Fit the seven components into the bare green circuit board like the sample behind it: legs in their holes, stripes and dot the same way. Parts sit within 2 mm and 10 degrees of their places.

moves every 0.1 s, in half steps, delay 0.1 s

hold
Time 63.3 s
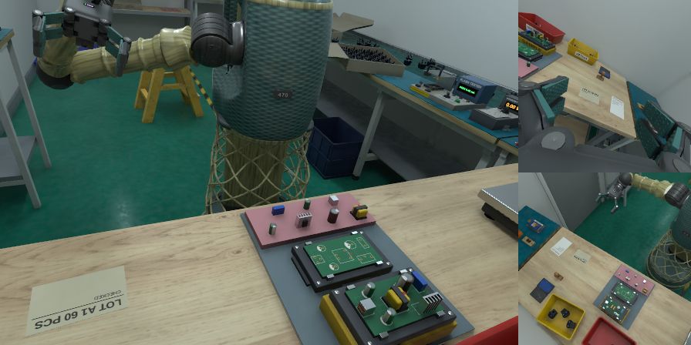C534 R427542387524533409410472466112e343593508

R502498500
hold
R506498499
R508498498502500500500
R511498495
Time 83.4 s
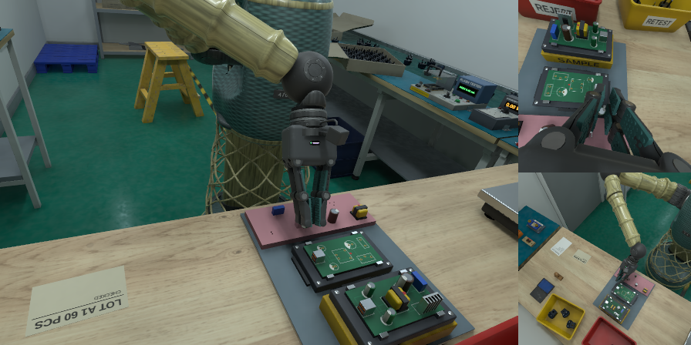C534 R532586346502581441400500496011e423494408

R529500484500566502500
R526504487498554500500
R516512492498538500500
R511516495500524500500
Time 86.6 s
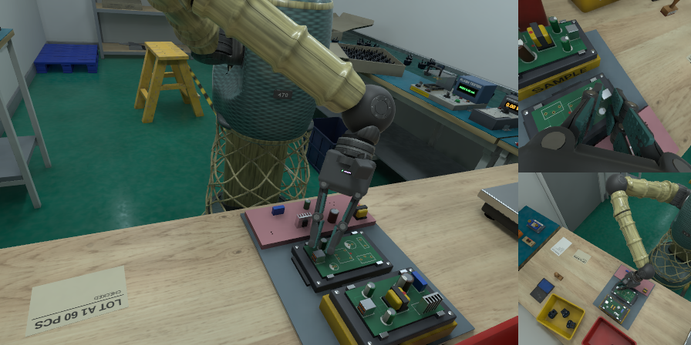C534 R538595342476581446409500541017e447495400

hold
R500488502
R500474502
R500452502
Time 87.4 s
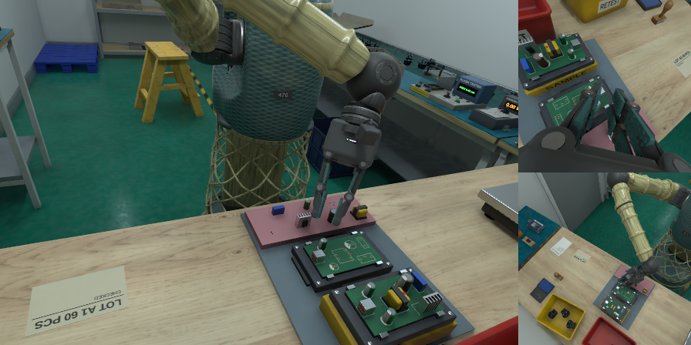C534 R536581354477582447409501541029e442488406

R491506601504500499500
R493526584
R493536562
R495538536504500501500
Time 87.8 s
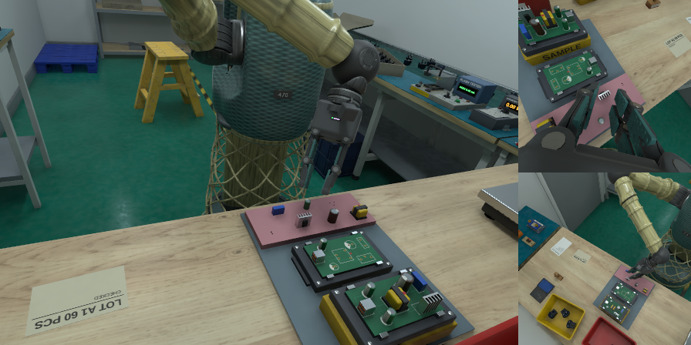C534 R535586370477582448408500540029e440485408

R498532517
R500524506
R500518502
R502512500
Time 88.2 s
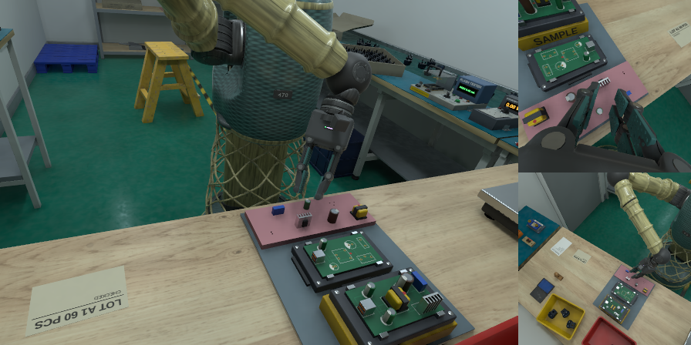C534 R535591372477583449408500540029e441487406

R502508500
hold
hold
hold
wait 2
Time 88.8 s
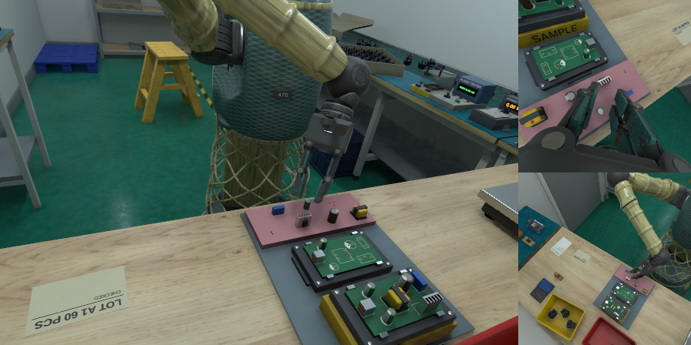C534 R535592372477583449408500540029e442488406

hold
R500504500
R500508500
R500512500
R500512502
R500512502
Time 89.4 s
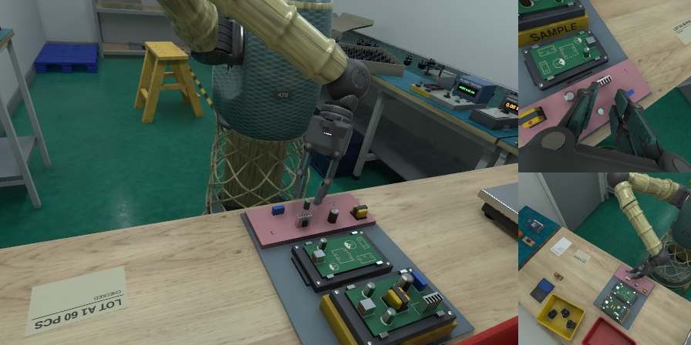C534 R535594372477583449408499540029e442489405

R500510500
hold
hold
R502498500500500500492
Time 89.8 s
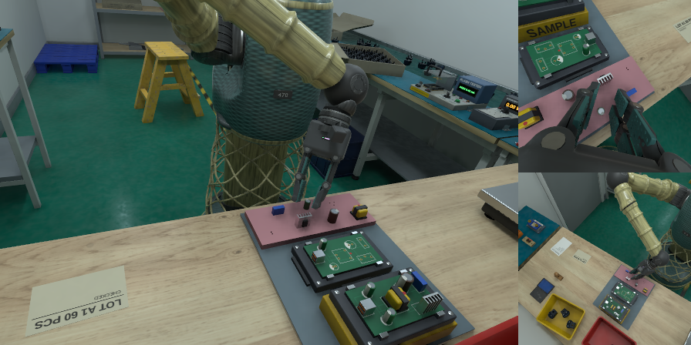C534 R535595372477583449408499540029e443489405

R502500500
hold
hold
R500500502500500500479
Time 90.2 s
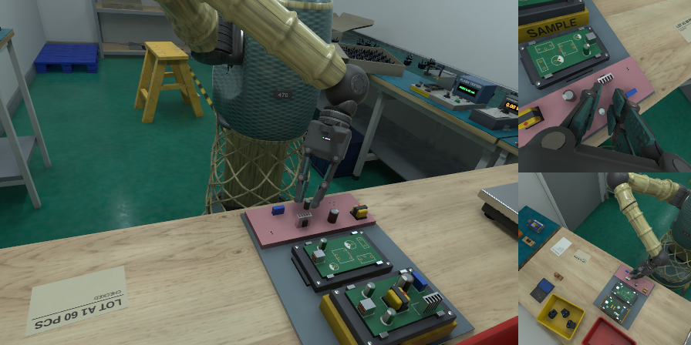C534 R535596371477583449408499540021e443489405

hold
hold
hold
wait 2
R500486498
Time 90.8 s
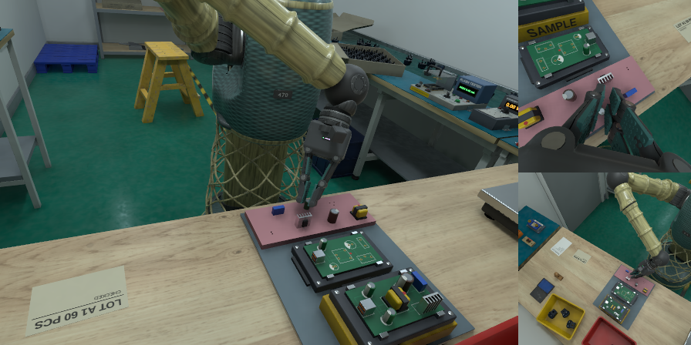C534 R535596372477583449408500540011e443489405

R501472496500494500500e484494508
R504462483500478498500
R508460467500460498500
R511464454500442500500
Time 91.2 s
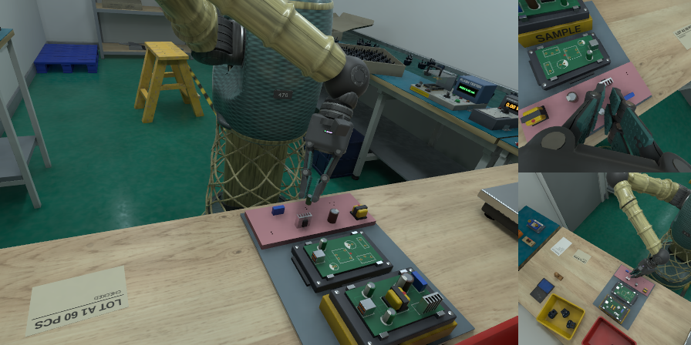C534 R535590369483583447405500530011e436488407

R515474445498430500500
R515482438500426498500
R513488439500426498500
R512492441500428498500
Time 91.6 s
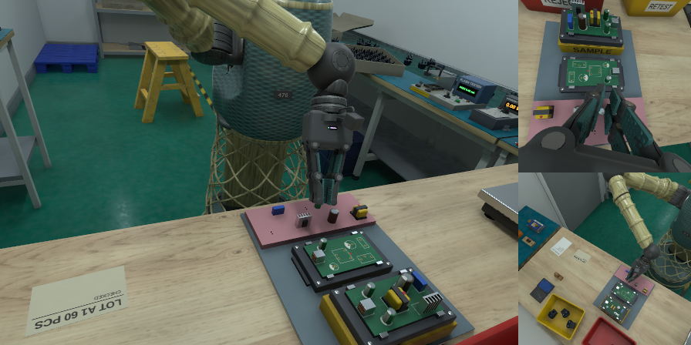C534 R539584355514583446404499473011e421494410

R514496443500432498500e452532504
R513498445500436498500
R512502451500442498500
R511504454500446498500
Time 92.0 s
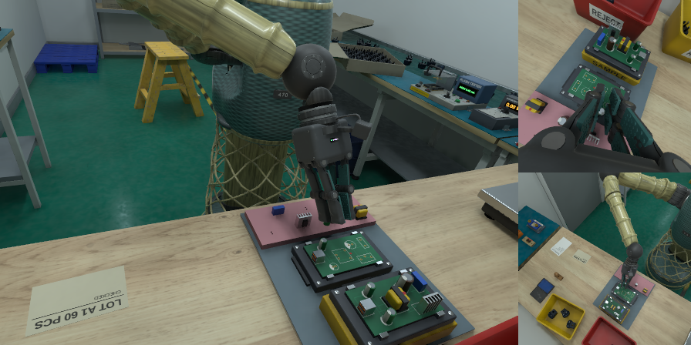C534 R541583345535583457423499436011e412502409

R513508453500448498500e491548482
R513512455500450498500e498554476
R510516466500460500500
R505518478498474500500
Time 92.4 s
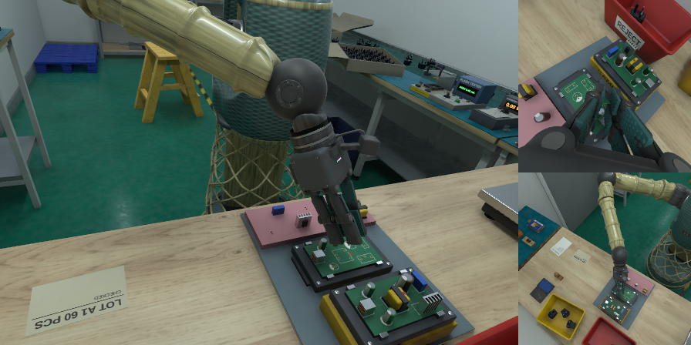C534 R544585335549583473451500413011e411513404

R504516491498488500500
R501514498
R502512501
R500510502
